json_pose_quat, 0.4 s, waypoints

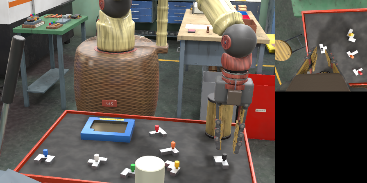R 675 409 68, 0 -1 -100, -6 -100 1, 32. Camera 1613 264 559, -93 -10 -35, -11 99 1
{"arm": {"position": [0.675, 0.409, 0.068], "rotation": [0.004, 1.000, -0.028, -0.001], "gripper": 0.032}}

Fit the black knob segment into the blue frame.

{"arm": {"position": [0.675, 0.408, 0.062], "rotation": [-0.002, 1.000, -0.027, 0.004]}}
